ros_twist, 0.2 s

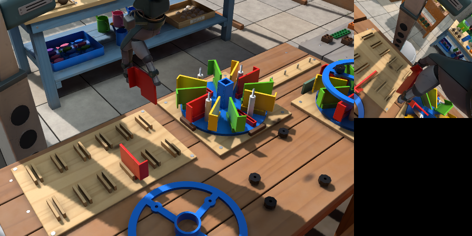R 28 -477 189, -14 -34 -93, 20 91 -36, 87, tips 15 -4 125, 21 98 126, 4 97 126. Base. Camera -549 -947 680, 65 42 -64, 55 -84 0

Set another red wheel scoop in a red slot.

twist: {linear: {x: 0.000, y: 0.000, z: 0.000}, angular: {x: 0.00, y: 0.00, z: 0.00}}
gripper: {position: 0.073}
thumb: {thumb_x: 0.000, thumb_y: 0.000, thumb_z: 0.000}
index: {index_x: 0.000, index_y: 0.000, index_z: 0.000}
middle: {middle_x: 0.000, middle_y: 0.000, middle_z: 0.000}
cmd_vel: {linear: {x: 0.214, y: 0.000}, angular: {z: 0.01}}
